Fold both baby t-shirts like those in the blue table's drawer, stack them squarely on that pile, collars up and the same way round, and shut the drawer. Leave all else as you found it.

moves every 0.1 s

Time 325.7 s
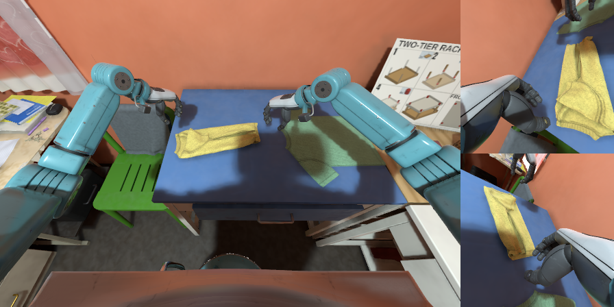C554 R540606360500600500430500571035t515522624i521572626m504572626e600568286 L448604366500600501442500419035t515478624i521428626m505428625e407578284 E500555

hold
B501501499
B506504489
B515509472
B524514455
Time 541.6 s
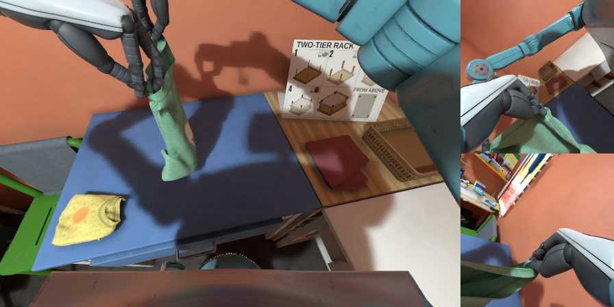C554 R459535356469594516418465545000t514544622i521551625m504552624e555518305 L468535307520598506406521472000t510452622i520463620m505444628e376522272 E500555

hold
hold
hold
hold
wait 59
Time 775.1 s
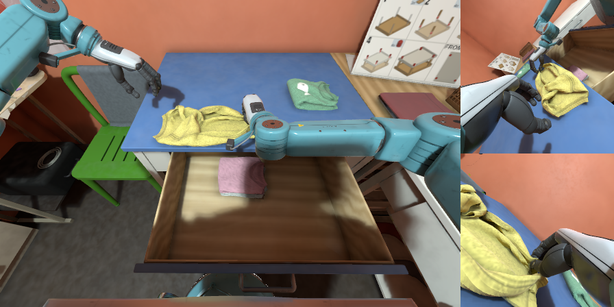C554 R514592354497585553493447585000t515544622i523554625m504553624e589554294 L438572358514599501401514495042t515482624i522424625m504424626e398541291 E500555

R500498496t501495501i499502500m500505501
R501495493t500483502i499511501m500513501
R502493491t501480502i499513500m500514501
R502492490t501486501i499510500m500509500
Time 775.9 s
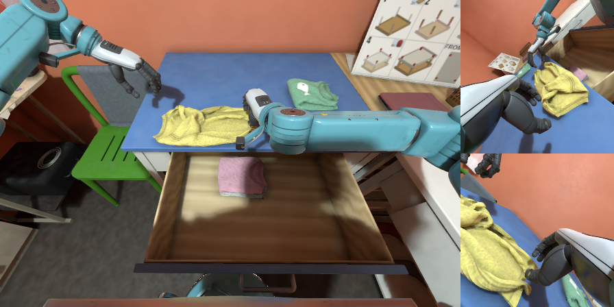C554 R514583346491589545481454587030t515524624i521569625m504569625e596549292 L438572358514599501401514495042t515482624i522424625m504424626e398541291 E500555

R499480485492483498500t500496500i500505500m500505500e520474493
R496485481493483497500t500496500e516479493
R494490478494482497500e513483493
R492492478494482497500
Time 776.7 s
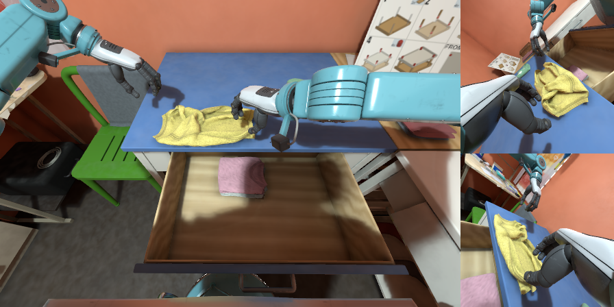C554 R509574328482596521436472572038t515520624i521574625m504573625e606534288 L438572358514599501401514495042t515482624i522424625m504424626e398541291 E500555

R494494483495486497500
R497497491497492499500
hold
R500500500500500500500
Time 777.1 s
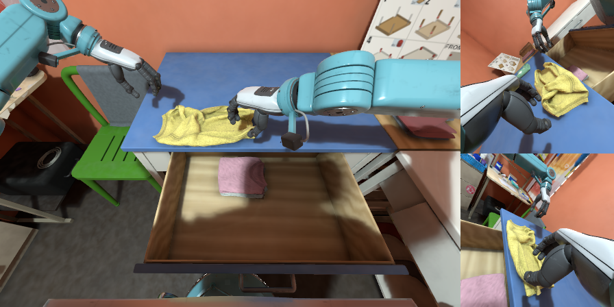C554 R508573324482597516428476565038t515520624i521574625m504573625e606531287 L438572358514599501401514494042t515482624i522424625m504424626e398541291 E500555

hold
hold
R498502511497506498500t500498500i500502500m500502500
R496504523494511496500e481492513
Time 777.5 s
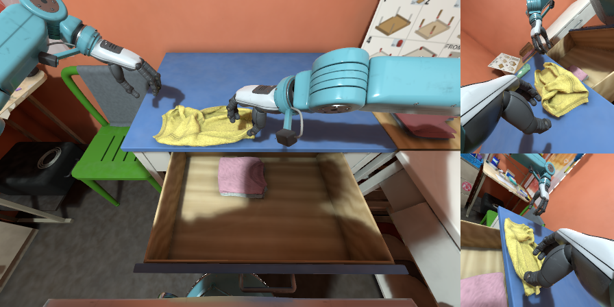C554 R507573327485598514432479570040t515519624i521575625m504574625e605530288 L438572358514599501401514495042t515482624i522424625m504424626e398541291 E500555

R494504528493514495500e475490516
R494504529493514495500e474492515
R495504528494514495500
R495504528494514495500
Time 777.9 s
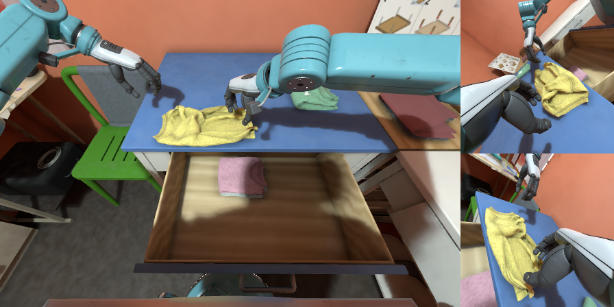C554 R506575339494600507446491584042t515519624i521576625m504575625e594527295 L438572358514599501401514495042t515482624i522424625m504424626e398541291 E500555

R495505528494514495500
R495505528493514495500
R496507524493513496500
R497509521494513497500
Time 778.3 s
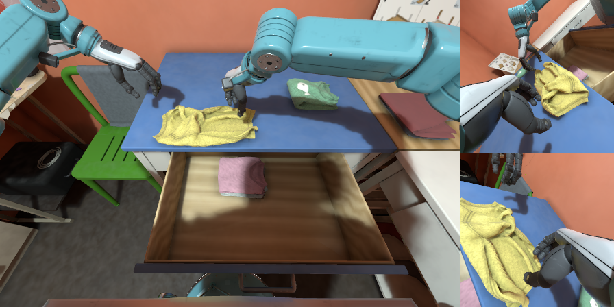C554 R504578349500600496463504593042t515519624i521576625m504575625e582526299 L438572358514599501401514494042t515482624i522424625m504424626e398541291 E500555

R498511519494513498500
R498510519494512498500
R497510519493512498500
R497511519493513498500e473501504
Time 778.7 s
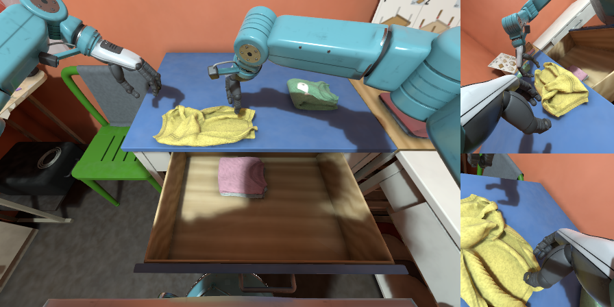C554 R503582357502599486481514597042t515519624i521576625m504575625e572528302 L438572358514599501401514495042t515482624i522424625m504424626e398541291 E500555

R498511519494513498500
R498511518495512498500
R499514512496507499500
R499516505
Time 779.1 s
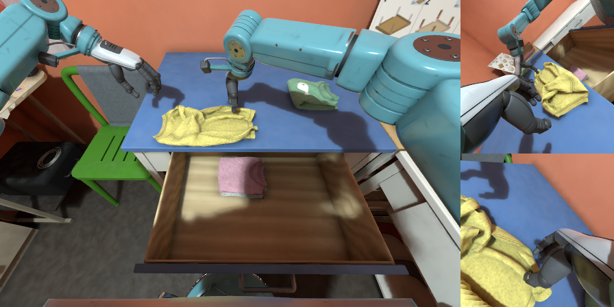C554 R503587362501598479494522597042t515519624i521576625m504575625e562530303 L438572358514599501401514494042t515482624i522424625m504424626e398541291 E500555

R500517502
R500517501501500500500t500501500i500498500m500498500
R500511500t501504500m500499500
Rt500502500m500498500
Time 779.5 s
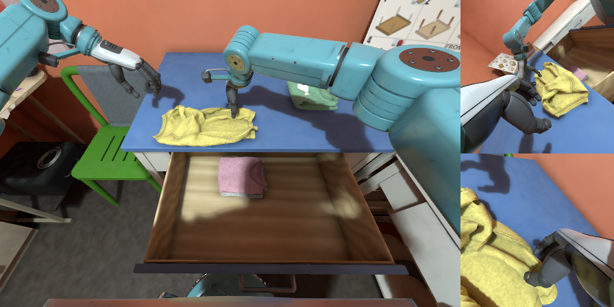C554 R503593362501598479494521598038t515521624i521574625m504574625e561534303 L438572358514599501401514495042t515482624i522424625m504424626e398541291 E500555

R501500499t500505500i500498500
R500500498t501517496i500489498m500494498
R500500498t503529491i499481495m501490497
R500500498t503530489i499479494m501488497
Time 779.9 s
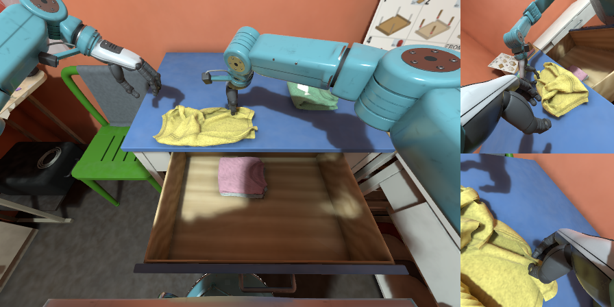C554 R503593362501598479494521598006t517542619i521560622m504566623e562534303 L438572358514599501401514495042t515482624i522424625m504424626e398541291 E500555

Rt502520492i499485496m500490498
R500500498m500492499
Rt501513495i500488496
R500500498t501512495i500488496m500495499
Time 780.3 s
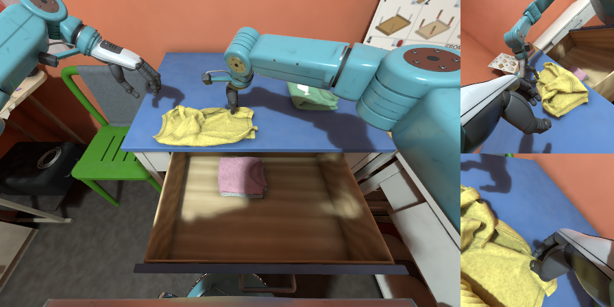C554 R503593361501598479494521598001t517544619i520559623m504560623e562534303 L438572358514599501401514495042t515482624i522424625m504424626e398541291 E500555

Rt501511496m500495499
R500501499t500508498i500490498m500496500
R500501499t500504499i500493498m500497500
Rt501514495i500486495m500493498
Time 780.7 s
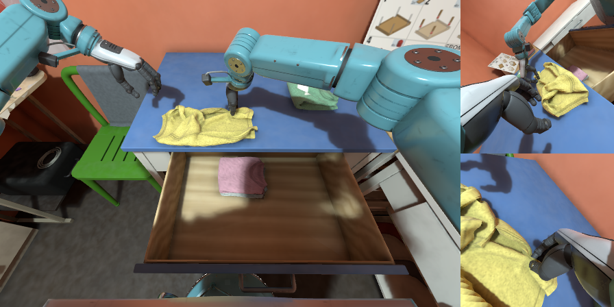C554 R503593361501598479494521598001t517543621i521559624m504559624e563534303 L438572358514599501401514495042t515482624i522424625m504424626e398541291 E500555

Rt502522490i499481492m500490496
Rt502522489
Rt502523489i500480492m501491496
R500500500t503523488i501479491m501491496
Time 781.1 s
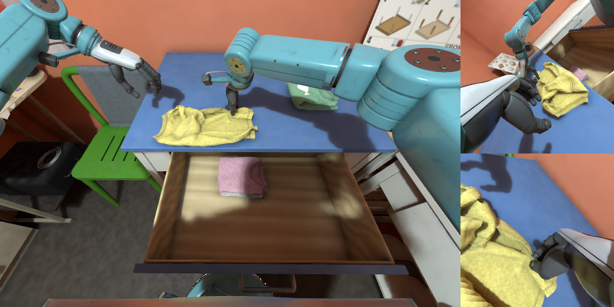C554 R503593361501598479494521598000t517544621i521559625m504558624e563534303 L438572358514599501401514495042t515482624i522424625m504424626e398541291 E500555

Rm501490496
R500496500504500500500t502524488i499478491
R500490499510500500500
R500485499515500501500t502525487i500478490m501490495
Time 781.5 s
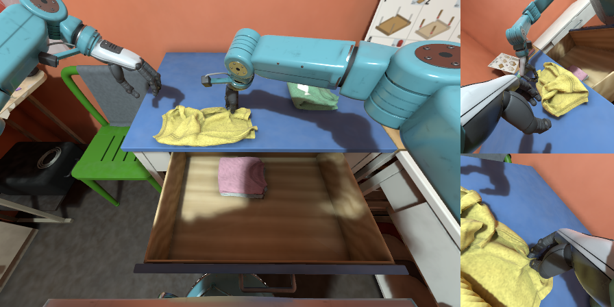C554 R503591361501599485494515599000t517545621i528554624m504554623e565533303 L438572358514599501401514495042t515482624i522424625m504424626e398541291 E500555

R500484499517500501500t502524488i492483492m501492497e516487498
R501487499513500501500i494482492
R500493499506500501500i499479491m501490496
Rt505524487i498479490m501489495
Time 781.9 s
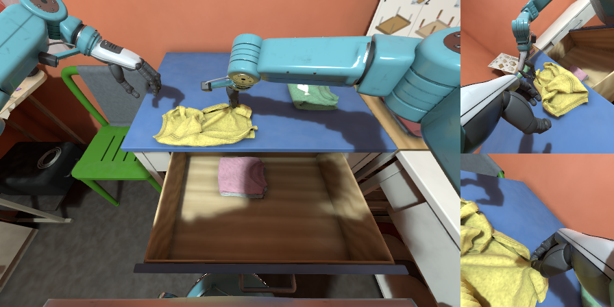C554 R503586361500600503494497600000t513546621i520556625m503555625e570529302 L438572358514599501401514495042t515482624i522424625m504424626e398541291 E500555

R500500500500500500500i499478489
hold
hold
hold
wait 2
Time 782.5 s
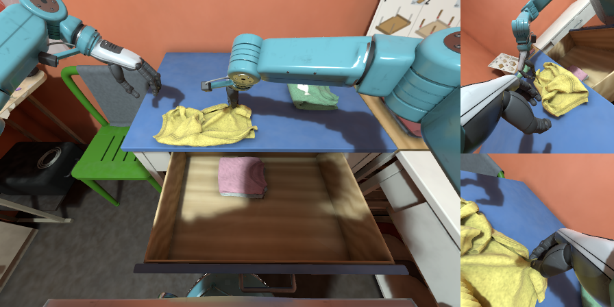C554 R503586361500600503494497600000t514546621i523555625m504555625e570529302 L438572358514599501401514495042t515482624i522424625m504424626e398541291 E500555

R500499495507500500500
R501499489514500501500
R502498486517500501500
R502499486517500501500
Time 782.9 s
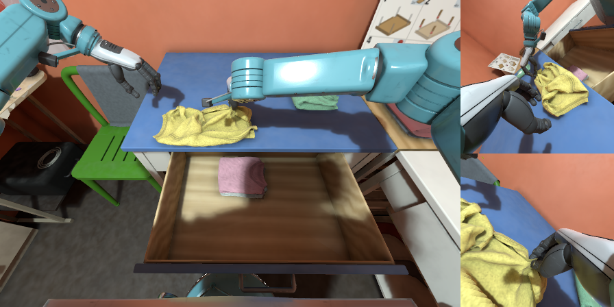C554 R503586358499598519494481598000t514546621i523555625m504555625e574529302 L438572358514599501401514495042t515482624i522424625m504424626e398541291 E500555

R501502486516500501500
R501505486514499501500e506506499
R502506486514499501500e505507499
R502506487514499501500e503509500
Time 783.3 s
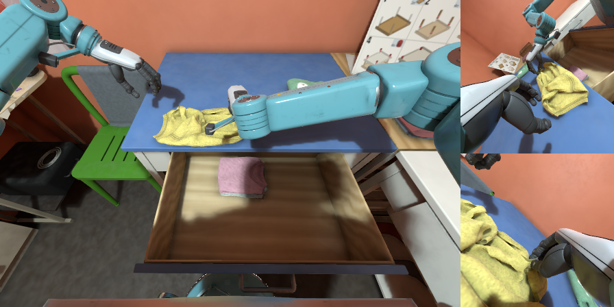C554 R504587352497591542494458590000t514546621i523555625m504555625e577532301 L438572358514599501401514495042t515482624i522424625m504424626e398541291 E500555

R502508488512499501500
R501510490510500500500
R501510491508500500500
R501510491507500501500
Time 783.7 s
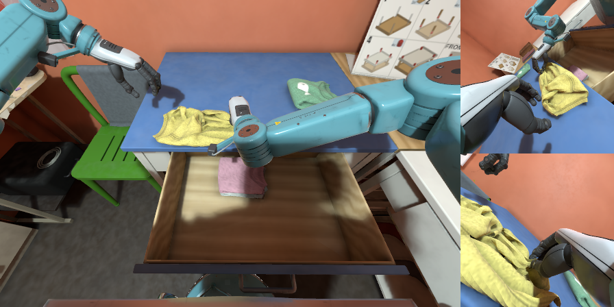C554 R504590349496585553493447584000t514546621i523555625m504555625e576537301 L438572358514599501401514495042t515482624i522424625m504424626e398541291 E500555

R501507494505500501500i496479490
hold
Rt505525486
Rm500488494
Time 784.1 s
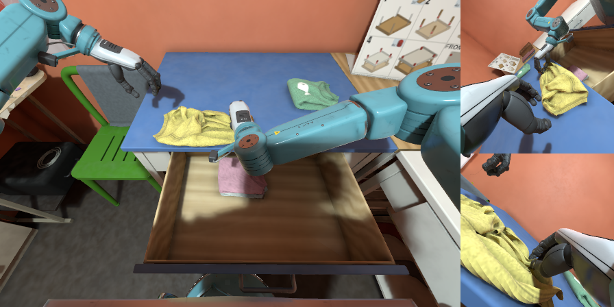C554 R504591348496582557494443582000t514546621i524555625m504555625e576539301 L438572358514599501401514495042t515482624i522424625m504424626e398541291 E500555

hold
Rt505522489i496482491m501490495
Rt503508496i497492496m501499498
R500501500t501490501i498505499m501507500
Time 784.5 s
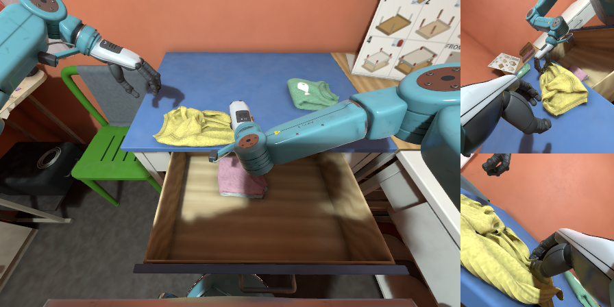C554 R504591348496582557494443582000t514546621i523556625m504555624e576539301 L438572358514599501401514494042t515482624i522424625m504424626e398541291 E500555

Rt501483503i498509500m500510501
Rt502482503i499509500m501510501
Rt501489502m500506501
Rt500496500i500502500m500501500
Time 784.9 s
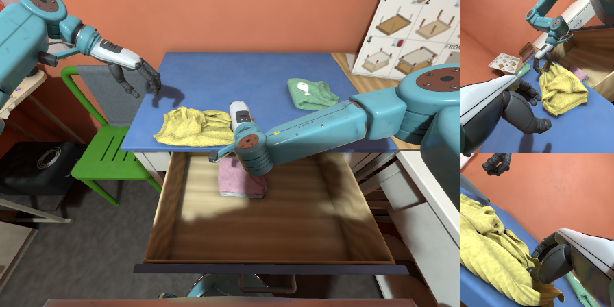C554 R504591348496582557494443582022t515529624i521565625m504566625e576539301 L438572358514599501401514495042t515482624i522424625m504424626e398541291 E500555

Rt500499500
R500498499t500497501i500501501m500501500
R500495497t500496501
R500492495i500501500
R501491494t500500499
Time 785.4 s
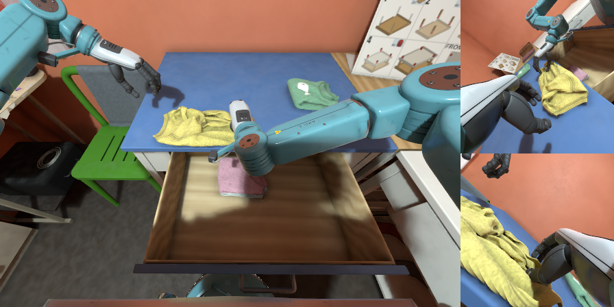C554 R504590346496582557494443582026t515526625i521566626m504566625e577538301 L438572358514599501401514495042t515482624i522424625m504424626e398541291 E500555

R501488495497497499500t500498500i500503500m500503500e506487499
R502483495493493498500e515477496
R503479496490490498500e522472493
R504478496488488498500m500501500
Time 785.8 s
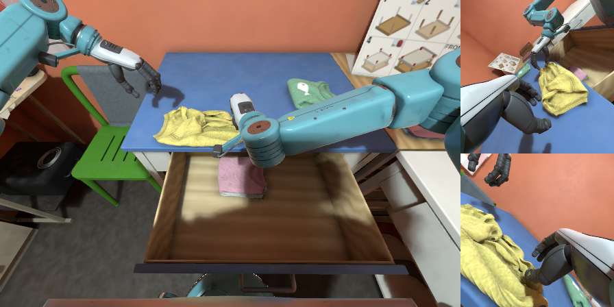C554 R505584344493587550486450585030t515524625i521569626m504569625e582531300 L438572358514599501401514495042t515482624i522424625m504424626e398541291 E500555

R511479495487488498500t500496500i500505500m500505500
R523479494487488497500
R533480493487488496500e544473474
R536481493487488496500m500501500e540473471
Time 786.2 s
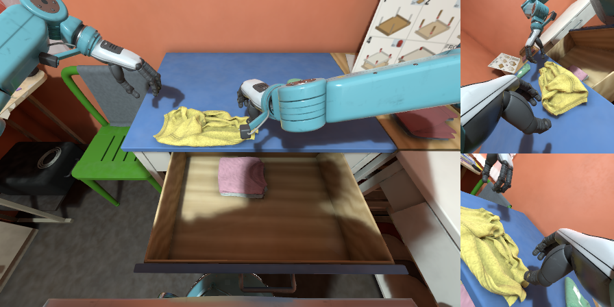C554 R513576341490594531469467589038t515521625i521574626m504574625e596520292 L438572358514599501401514495042t515482624i522424625m504424626e398541291 E500555

R528485494490490497500e528480476
R514492497
hold
hold
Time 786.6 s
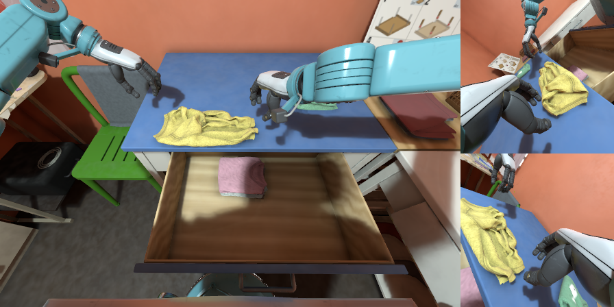C554 R520572339490597522460476588039t515520625i521574626m504574625e604515286 L438572358514599501401514495042t515482624i522424625m504424626e398541291 E500555

R500500501
R500500501499501500500t500501500i500499500m500499500
R497503507494503498500
R495506513489506497500
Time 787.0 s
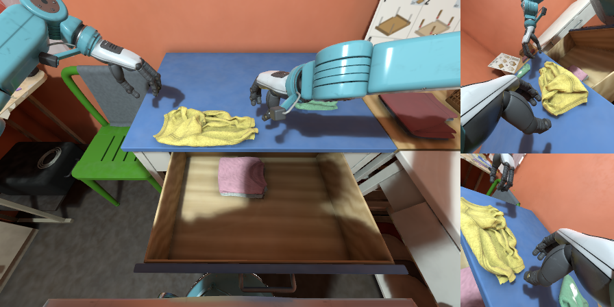C554 R520572340491598519461479590037t515521625i521573626m504573625e602515287 L438572358514599501401514495042t515482624i522424625m504424626e398541291 E500555

R493508517487508496500
R493508517487508496500
R493508516487508496500
R494508516487508496500
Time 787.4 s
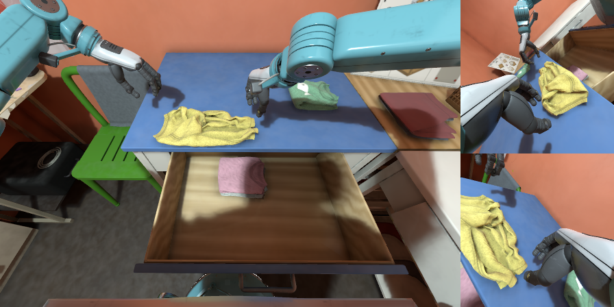C554 R518575346497600503470496595037t515521625i521573626m504573625e592513293 L438572358514599501401514495042t515482624i522424625m504424626e398541291 E500555

R493509517487508496500
R493509517487508496500
R494509517487508496500
R494509516487508496500
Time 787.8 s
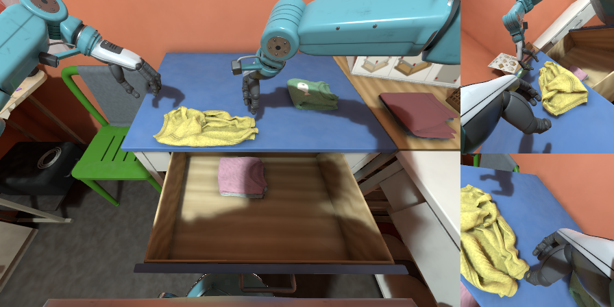C554 R516579352502599483481517597037t515521625i521573626m504573625e579515298 L438572358514599501401514494042t515482624i522424625m504424626e398541291 E500555

R495514514485507496500
R497518512483506497500
R499521511483505498500
R499521509484504499500
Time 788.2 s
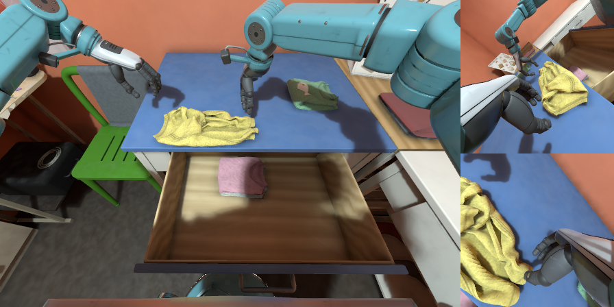C554 R514586357504591458492542590037t515521625i521573626m504573625e565524302 L438572358514599501401514494042t515482624i522424625m504424626e398541291 E500555

R499519504490503499500
R499515499
R501508494e506498501
R501503490t500502500i500497500m500497500e512493500
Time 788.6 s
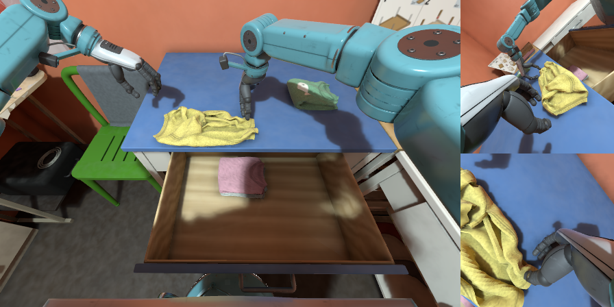C554 R513592356503586450495550586037t515521625i521573626m504573625e559528303 L438572358514599501401514495042t515482624i522424625m504424626e398541291 E500555

R501501491500500500500t500505499i500496499m500498499e511494499
R500501493t501512498i500492499m500496499
R500501496t502521494i499487496m500494498
Rt500499501i500500501m500499501
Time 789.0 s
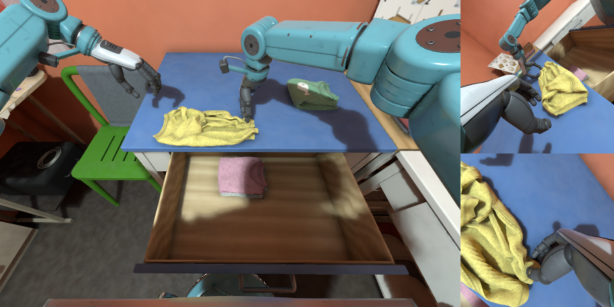C554 R514592353503586450495550586018t516533622i521564624m504568624e562527303 L438572358514599501401514495042t515482624i522424625m504424626e398541291 E500555

R500500499t500497501i500501501m500501501
Rt500500501i500499500m500499500
Rt501514496i500489497m500494498
Rt501517495i500489497m500493498
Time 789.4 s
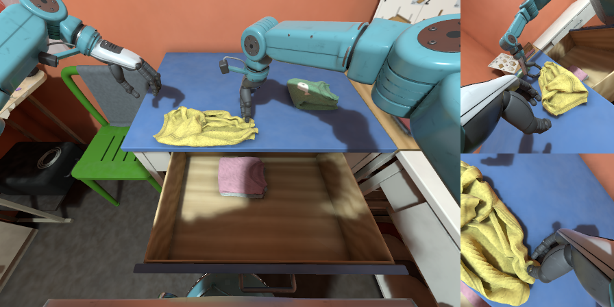C554 R514592353503586450495550586012t516536622i521560624m504566624e563527303 L438572358514599501401514495042t515482624i522424625m504424626e398541291 E500555

Rt499494502i500505502m500502501
R500500499t499496502i500503501m500501501
R500499499t500505499i500497499m500498500
R500499500t501514495i500491497m500495498
